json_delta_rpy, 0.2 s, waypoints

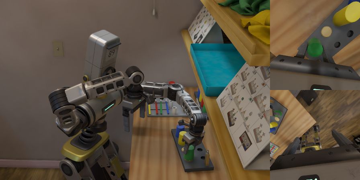R 367 -167 1230, 0 0 -100, 0 -100 0, 110. L 498 154 923, -19 7 -98, 36 93 0, 48. Base. Camera 936 -1092 1932, -47 76 -46, 85 52 -1

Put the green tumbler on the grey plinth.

{"right": {"position": {"x": 0.0, "y": 0.1, "z": 0.0}}, "left": {"position": {"x": 0.0, "y": 0.0, "z": -9.0}, "rotation": {"roll": -0.2, "pitch": -0.2, "yaw": 0.0}, "grip": 0.42}}
